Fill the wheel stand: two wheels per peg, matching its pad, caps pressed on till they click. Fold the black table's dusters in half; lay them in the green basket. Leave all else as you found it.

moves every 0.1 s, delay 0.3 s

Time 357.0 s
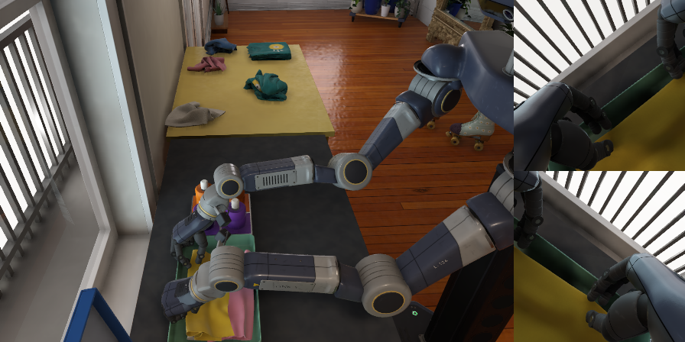C536 R464694426505599485402503482020t515529624i524562625m506565624r490541562l479540556e563644453 L465694391505599515599497488021t515471625i524436626m506435625r490460565l479461558e565656376

Rm500501501r500500502l500500502 Li500501500
Lm500500501
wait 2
R502495500 L501494500
R502489500 L501489500
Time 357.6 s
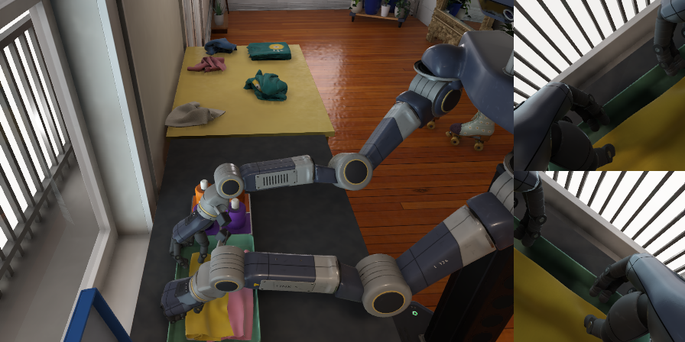C536 R464694426505599485402503482023t515528624i524565625m506566625r490541566l478539560e564644453 L465694391505599515599497488024t515473624i524434626m506434626r490460566l479461560e565655376

R501485501499500499500 L501485500
R502483501 L503483501
R506481501m500499500 L506481501
R510481501e505499491 L509480501501500500500
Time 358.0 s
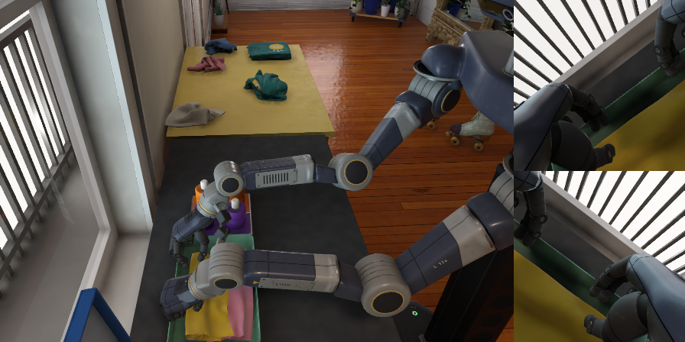C536 R464690426506599485402503482023t515528624i524565625m506566626r490541566l478539560e563643453 L465690391505599515599497488024t515473624i524434626m506434626r490460566l479461560e564655376

R515482502 L515482501
R521483501 L521483501
R526484502 L526485502
R529486502 L528485502
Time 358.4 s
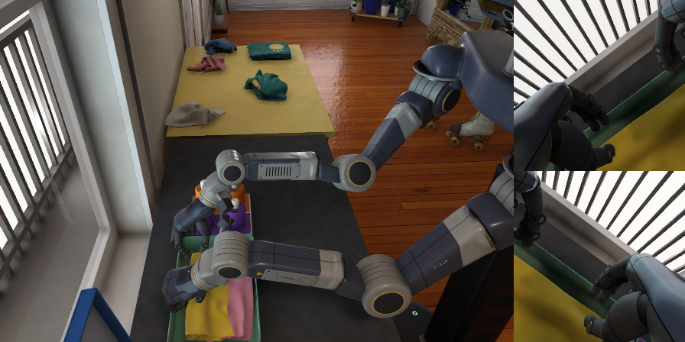C536 R467682426506599484402503482023t515528624i524565625m506566626r490541566l478539560e566644449 L469682391505599516599497488024t515473624i524434626m506434626r490460566l479461560e565656375

R529486502 L529485502
R529485502 L529486502e511510496
R527486502 L527487502
R525488502 L525487502
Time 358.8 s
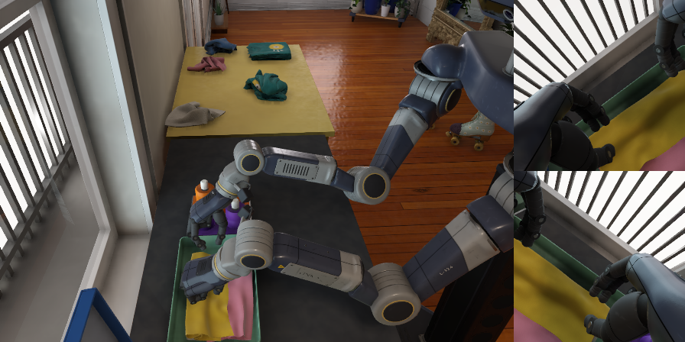C536 R479676426506599484402503482023t515528624i524565625m506566626r490541566l478539560e575651445 L480676391504599516599497488024t515473624i524434626m506434626r490460566l479461560e571662375

R519490502 L519490502
R513493502 L513493502
R507497501 L507497501
hold
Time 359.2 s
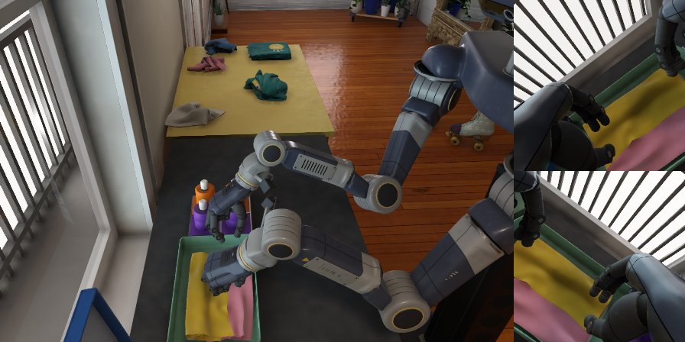C536 R490670427506599484402503482023t515528624i524565625m506566626r490541566l478539560e581655443 L491670391504599516599498488024t515473624i524434626m506434626r490460566l479461560e576666374

hold
hold
R506497503t500496500i500505500m500505500 L507496500499500501500t500503500i500496499m500496499
R513494505501500501500t500487500i500513500m500513500 L513494499t500512500i500488499m500488499
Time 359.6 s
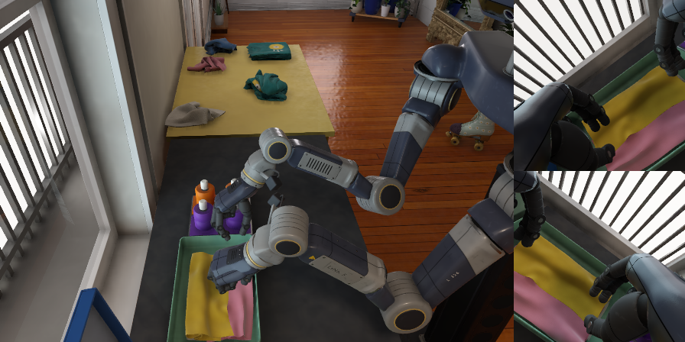C536 R491670427506599484402503482023t515528624i524565625m506566626r490541566l478539560e582655443 L492670391505599516599497488024t515473624i524434626m506434626r490460566l479461560e576666374

R519491508502500501500t500480500i500520500m500520500 L519492498498500501500t500520500i500480500m500480500
R524489510502500501500t500476500i500524500m500524500e512506498 L524490496498500501500t500524500i500476500m500476500
R527489511502500501500 L528489495498500501500
R528489511502500501500 L529489495497500500500
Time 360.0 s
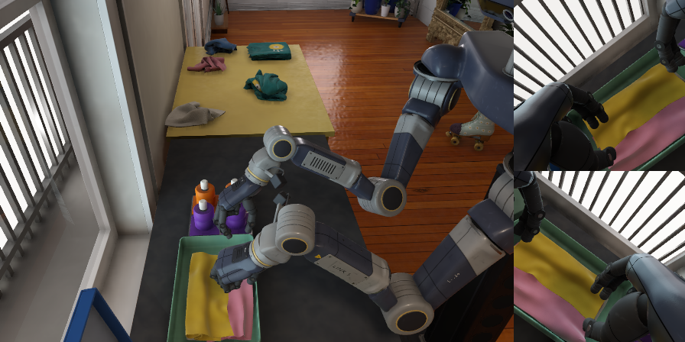C536 R496668429505599486402503482046t515517624i524578626m506578626r490541566l478539560e584657443 L497668391504599514599498488045t515483625i524423625m506422625r490460566l479461560e578668373

R528489511503500501500 L529489496497500500500
R528489511503499501500 L529489496498500501500
R528490512502499501500 L530490495498500501500
R529491511502500501500 L530491495497500500500
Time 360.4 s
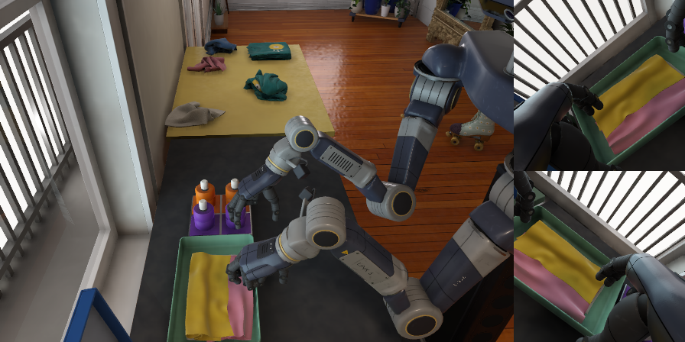C536 R508663433503599489402501482080t515500624i524594626m506594626r490541566l478539560e591661443 L509663388502599511599499489079t515500624i524406625m506406625r490460566l479461560e583671373

R529493511502500500500 L530492496497500500500
R530494512503500500500e512506502 L530494496498500500500
R530495512503500500500e512506502 L531495495498500500500
R529496511502500500500 L530495495497501500500e509503489
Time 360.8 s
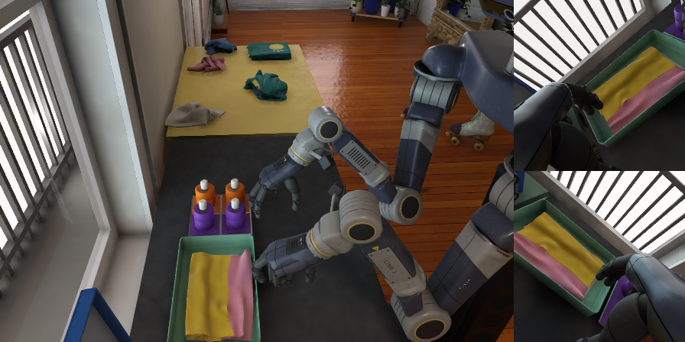C536 R520659438501600492402500482080t515499624i524595626m506595626r490541566l478539560e596665445 L522659385500600507599501489080t515500624i524406625m506406625r490460566l479461560e587673372

R527496511502500500500 L527495496e511499469
R524496510502500500500 L525496496498500499500e514495457
R523497509502500500500 L525497496e515492457
R524497509502500500500 L525497496499500500500e516491460
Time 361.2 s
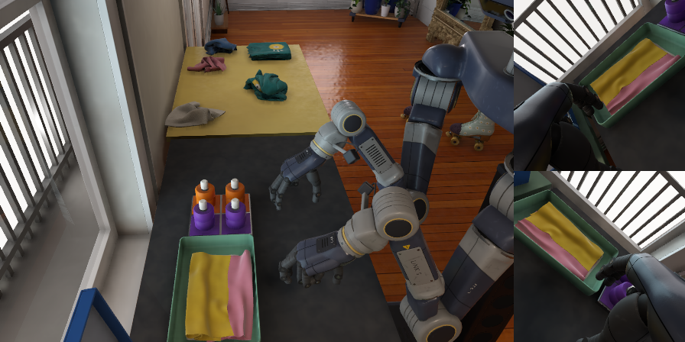C536 R533657442500600496402500482080t515499624i524595626m506595626r490541566l478539560e601668446 L534657382499600504599501488080t515500624i524406625m506406625r490460566l479461560e592675366

R523497509 L523497497498500500500e514491467
R518497507501500499500e506501499 L518498498e510492478
R511498505e505499497 L511498499e507495487
R504499503501500500500e502499498 L505499500
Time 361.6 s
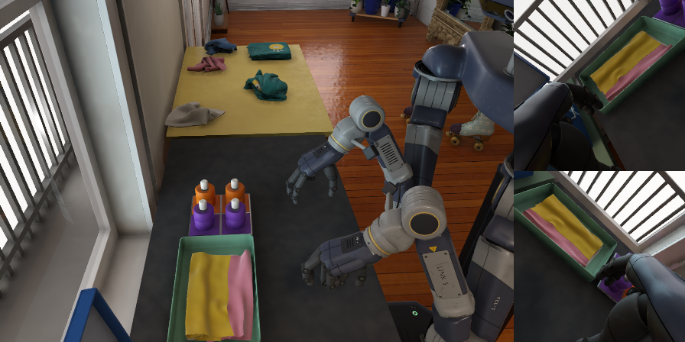C536 R543656446500600498402500482080t515499624i524595626m506595626r490541566l478539560e605671449 L545656380499600501599501489080t515500624i524406625m506406625r490460566l479461560e599671349

hold
R501500501
hold
hold
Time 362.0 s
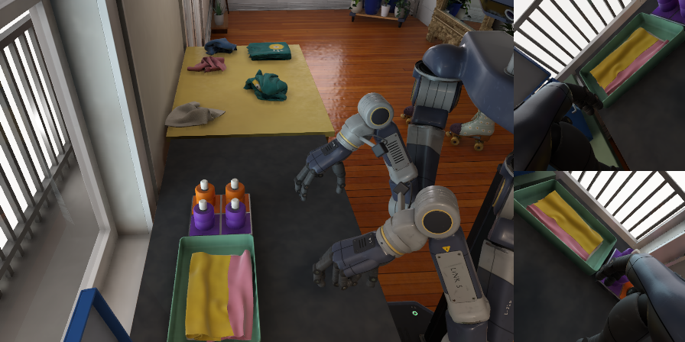C536 R545656447500600500402500482080t515499624i524595626m506595626r490541566l478540560e607671448 L548656379500600501599500489080t515500624i524406625m506406625r490460566l479461560e601670346

hold
hold
hold
hold
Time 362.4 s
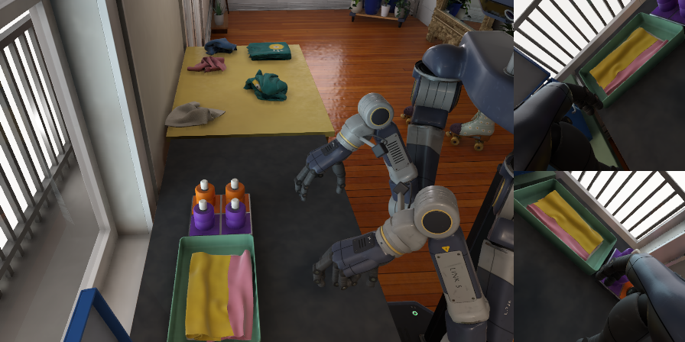C536 R545656447500600500402500482080t515499624i524595626m506595626r490541566l478539560e607671448 L548656379500600501599500489080t515500624i524406625m506406625r490460566l479461560e601670346

hold
hold
hold
hold
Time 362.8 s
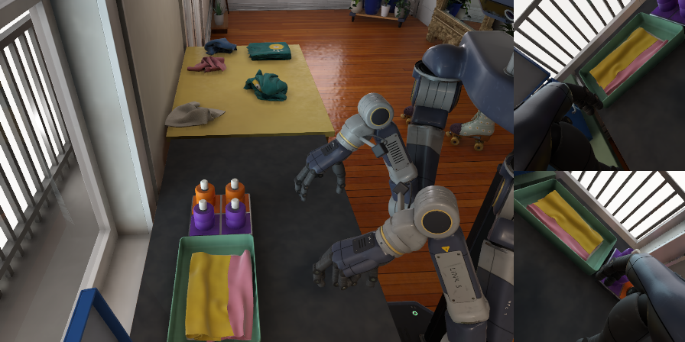C536 R545656447500600500402500482080t515499624i524595626m506595626r490541566l478539560e607671448 L548656379500600501599500489080t515500624i524406625m506406625r490460566l479461560e601670346

done
